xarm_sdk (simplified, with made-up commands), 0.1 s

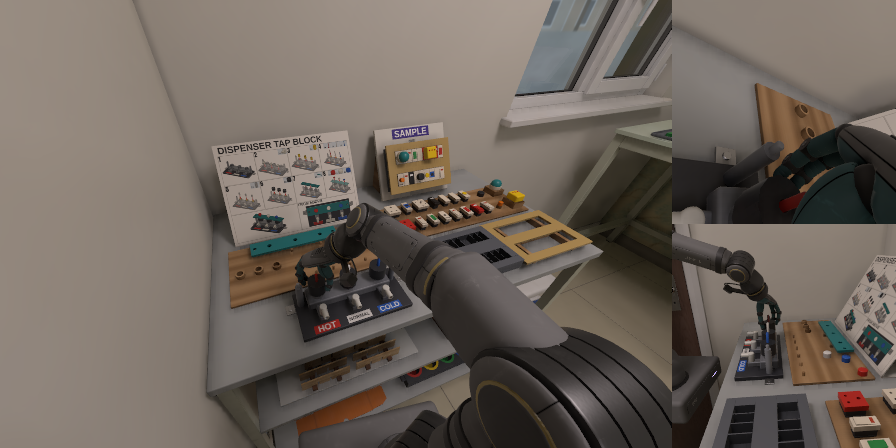R 397 114 75, -1 0 -100, 53 85 -1, 44, tips 13 11 105, 18 68 105, 3 68 106. Camera 24 142 537, 77 -15 -62, -20 -98 0
arm.set_servo_cartesian([396.8, 113.8, 75.1, -179.6, -0.1, 148.1])
arm.set_gripper_position(469)
arm.move_thumb(12.6, 10.6, 104.5)
arm.move_index(17.9, 67.6, 105.3)
arm.move_middle(3.2, 67.8, 105.6)

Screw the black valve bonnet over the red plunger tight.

arm.set_servo_cartesian([397.1, 113.1, 75.8, -179.9, 0.2, 155.0])
arm.set_gripper_position(472)
arm.move_thumb(12.6, 11.2, 104.5)
arm.move_index(17.9, 67.8, 105.3)
arm.move_middle(3.2, 67.9, 105.5)
